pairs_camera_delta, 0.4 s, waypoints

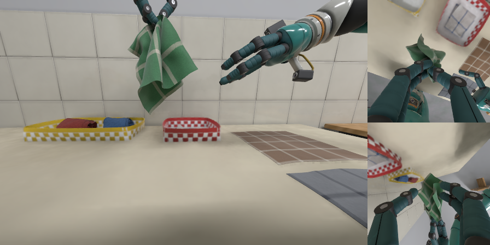R 97 -101 262, -88 45 14, -15 1 -99, 42, tips 0 -30 146, 12 30 147, -12 29 147. L -61 -223 269, 0 98 21, 90 -9 43, 0, tips 0 6 146, 12 -1 147, -12 -5 148. Base. Head -3 12. Camera 935, 0 -98 -21

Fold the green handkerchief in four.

R: position x=-25 y=-15 z=-3 rotation rx=+0.0 ry=+0.0 rz=+0.2 grip=-1 thumb thumb_x=+0 thumb_y=+0 thumb_z=+0 index index_x=+0 index_y=+0 index_z=+0 middle middle_x=+0 middle_y=+0 middle_z=+0 | L: position x=+4 y=+1 z=+13 rotation rx=+0.0 ry=+13.0 rz=+2.9 thumb thumb_x=+0 thumb_y=-15 thumb_z=-8 index index_x=+0 index_y=+11 index_z=-5 middle middle_x=+0 middle_y=+15 middle_z=-7 | base forward=+0 left=+0 turn_left=+0.0
